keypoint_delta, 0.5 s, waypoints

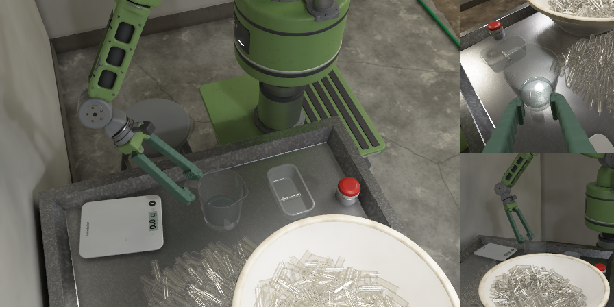R -114 1099 715, 63 76 -16, -25 0 -97, 49. Camera 1226, -1 80 60, 100 1 0

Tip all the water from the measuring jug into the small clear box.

R504503499487500452511500547
